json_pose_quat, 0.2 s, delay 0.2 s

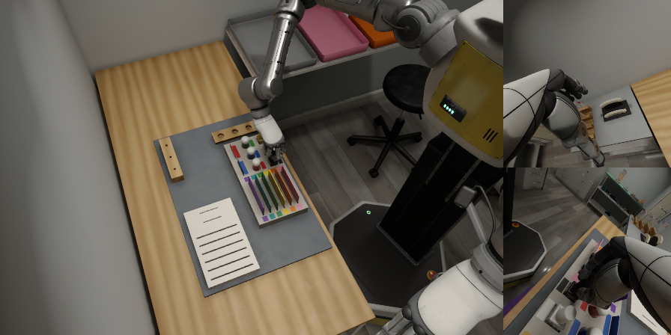R 390 -395 96, 0 2 -100, 12 99 2, 11, tips 16 35 134, 26 62 135, 7 62 135, -11 47 60. L 647 223 557, 0 0 -100, -100 0 0, 104, tips 9 10 133, 25 -112 135, 7 -113 135, -11 -113 131. Base. Camera 920 198 1156, -34 -46 -82, -81 59 0
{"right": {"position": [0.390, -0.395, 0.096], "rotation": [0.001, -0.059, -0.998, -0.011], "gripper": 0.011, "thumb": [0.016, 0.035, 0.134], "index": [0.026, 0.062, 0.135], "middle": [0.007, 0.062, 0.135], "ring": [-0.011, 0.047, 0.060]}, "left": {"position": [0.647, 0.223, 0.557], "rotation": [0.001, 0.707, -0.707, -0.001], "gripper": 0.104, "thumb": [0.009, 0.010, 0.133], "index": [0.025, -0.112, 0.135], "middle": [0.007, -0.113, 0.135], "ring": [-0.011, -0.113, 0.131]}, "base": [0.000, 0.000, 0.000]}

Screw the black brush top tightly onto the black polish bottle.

{"right": {"position": [0.390, -0.394, 0.095], "rotation": [-0.006, -0.353, -0.936, -0.015], "gripper": 0.000, "thumb": [0.015, 0.050, 0.129], "index": [0.024, 0.056, 0.133], "middle": [0.007, 0.055, 0.132]}, "left": {"position": [0.648, 0.223, 0.557]}}
